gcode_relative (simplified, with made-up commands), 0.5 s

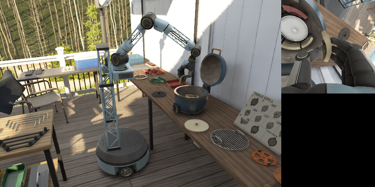R 603 -310 306, -22 38 -90, -45 78 44, 11, tips 0 -18 176, 30 14 177, 0 17 178, -30 13 177. Base. Camera -114 -1984 894, 17 91 -38, 98 -20 -5

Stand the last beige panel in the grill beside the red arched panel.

G91 G1 X-8.9 Y-36.8 Z-74.8 A0.4 B0.2 C5.3 S0.0
